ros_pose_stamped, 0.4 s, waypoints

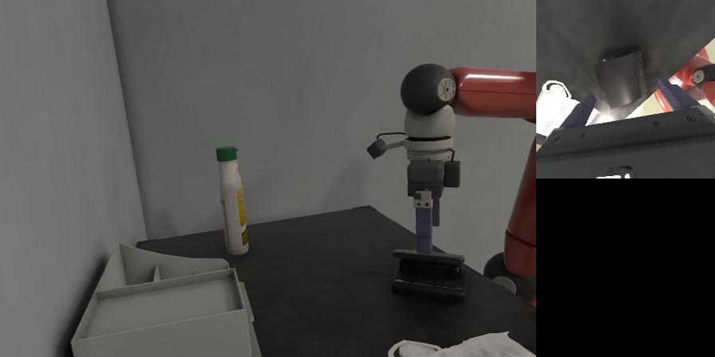R 264 292 93, 0 0 -100, -21 -98 0, 110. Camera 330 961 348, 27 -94 -22, -96 -26 -10
pose: {position: {x: 0.2639, y: 0.2923, z: 0.0931}, orientation: {x: 0.995, y: -0.103, z: -0.001, w: 0.000}}
gripper: {position: 0.1097}

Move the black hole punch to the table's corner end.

pose: {position: {x: 0.2635, y: 0.2933, z: 0.0163}, orientation: {x: 0.994, y: -0.108, z: 0.002, w: -0.002}}
